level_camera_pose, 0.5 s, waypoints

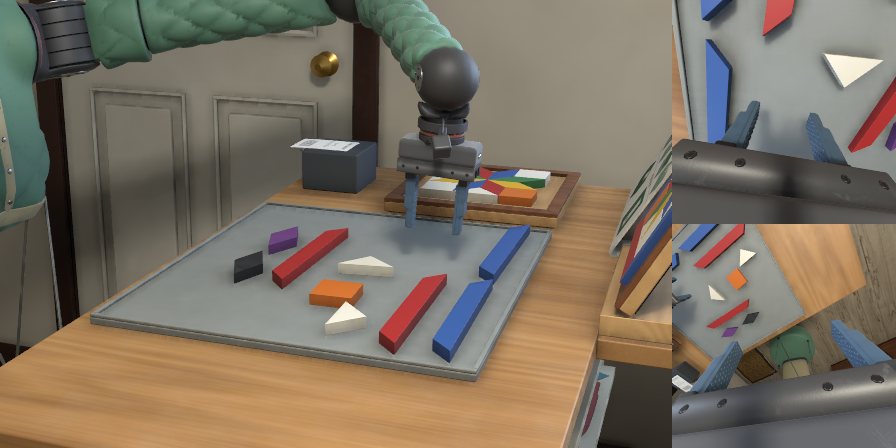R -165 60 1196, 0 100 0, -63 0 -77, 110. L 141 433 1424, -6 100 3, -94 -6 33, 58. Camera 508, 0 29 96, 100 0 0
R459515549500600500437500423110 L535608606494600503406494533058

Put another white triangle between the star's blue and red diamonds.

L513608563498600501405498533058
